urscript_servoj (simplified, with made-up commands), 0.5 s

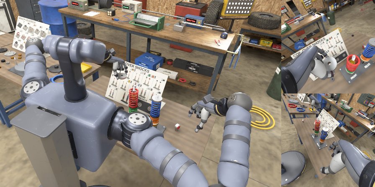R joints 85 121 -61 121 136 -82 -17, 261 -401 1122, -17 28 -94, 87 50 0, 48, tips 15 4 124, 15 90 125, 6 44 74, -10 40 66, -22 39 60. L joints 109 46 -100 113 85 -51 60, 523 70 1068, -11 -32 -94, -95 32 0, 33, tips 15 -14 124, 15 -79 125, 6 -45 62, -10 -42 56, -22 -42 51. Torso joints 671. Base. Camera -372 -400 1687, 75 29 -60, 39 -92 5
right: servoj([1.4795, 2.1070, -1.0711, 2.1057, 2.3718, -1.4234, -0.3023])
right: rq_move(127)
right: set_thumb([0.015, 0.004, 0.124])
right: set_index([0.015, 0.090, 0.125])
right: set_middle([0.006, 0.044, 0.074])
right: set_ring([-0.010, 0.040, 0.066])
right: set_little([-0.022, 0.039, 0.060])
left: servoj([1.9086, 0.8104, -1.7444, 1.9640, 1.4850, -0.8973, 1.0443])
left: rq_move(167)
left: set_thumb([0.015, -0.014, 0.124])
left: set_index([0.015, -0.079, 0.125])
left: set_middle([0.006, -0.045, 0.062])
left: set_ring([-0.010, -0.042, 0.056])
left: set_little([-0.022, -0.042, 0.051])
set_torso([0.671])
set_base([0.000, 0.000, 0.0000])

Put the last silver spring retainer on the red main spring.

right: servoj([1.4794, 2.1063, -1.0682, 2.1067, 2.3723, -1.4237, -0.2993])
right: rq_move(128)
right: set_middle([0.006, 0.043, 0.074])
right: set_little([-0.021, 0.039, 0.059])
left: servoj([1.9516, 0.5843, -1.7175, 1.9969, 1.3864, -0.9517, 1.3511])
left: rq_move(208)
left: set_thumb([0.016, -0.028, 0.122])
left: set_index([0.016, -0.065, 0.123])
set_base([0.000, 0.000, -0.0003])
